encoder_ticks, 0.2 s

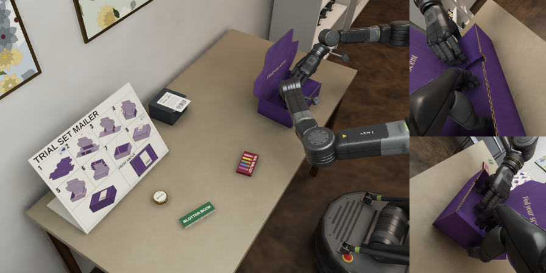R joints 68 40 -70 85 97 -52 -60, 550 -113 42, 25 10 -96, 4 99 11, 45, tips 15 17 124, 21 77 125, 4 76 125, -13 77 122, -27 78 110. L joints 72 29 -78 82 83 -50 -36, 544 32 17, 16 1 -99, -17 98 -2, 72, tips 14 -2 124, 21 -89 125, 4 -89 125, -13 -90 122, -27 -89 109. Torso joints 243. Base. Camera 170 1196 1089, 38 -57 -73, -83 -55 0
2826,2507,1248,3014,3155,1454,1362,45,15,17,124,21,77,125,4,76,125,-13,77,122,-27,78,110,2868,2374,1157,2987,2997,1474,1641,72,14,-2,124,21,-89,125,4,-89,125,-13,-90,122,-27,-89,109,243,0,0,2048

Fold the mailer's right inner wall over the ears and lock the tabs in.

2828,2504,1244,3012,3148,1451,1366,43,15,16,125,21,75,125,4,76,125,-13,77,122,-27,78,110,2855,2375,1158,2978,3004,1485,1621,68,15,-6,124,21,-89,125,4,-89,125,-13,-89,122,-28,-91,108,242,0,0,2048
